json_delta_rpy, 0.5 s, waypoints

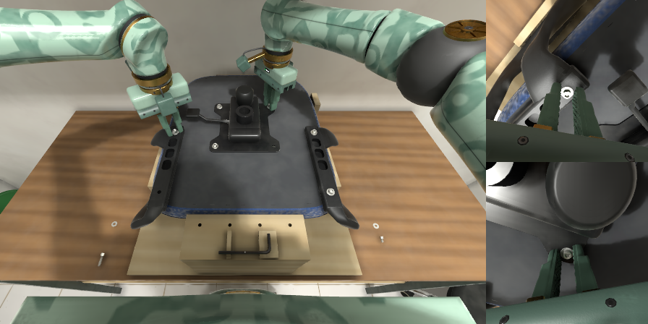R 605 -78 1016, 0 0 -100, 84 55 0, 17. L 487 171 1032, 0 0 -100, 52 -85 0, 16. Base. Head 0 54. Camera 131 0 1387, 58 0 -81, 0 -100 0

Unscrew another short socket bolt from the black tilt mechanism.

{"right": {"position": {"x": -0.1, "y": 0.2, "z": 0.7}, "rotation": {"roll": -0.1, "pitch": 0.1, "yaw": -38.2}, "grip": 0.00}, "left": {"position": {"x": 0.0, "y": -0.6, "z": 1.0}, "rotation": {"roll": -0.2, "pitch": 0.5, "yaw": -38.3}, "grip": 0.00}, "base": {"forward": 0.3, "left": -0.6, "turn_left": 0.0}, "head": {"pan": -0.2, "tilt": 0.0}}
